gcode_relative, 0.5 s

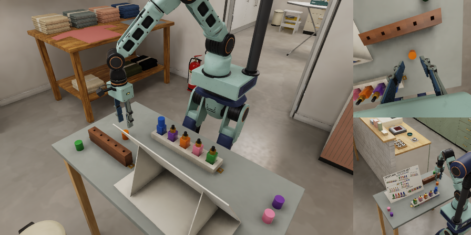R 513 -151 101, -1 1 -100, 1 -100 -1, 53. Base. Camera 994 540 701, -63 -52 -58, -65 76 2

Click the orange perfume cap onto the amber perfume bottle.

G91 G1 X3.4 Y-4.0 Z-21.4
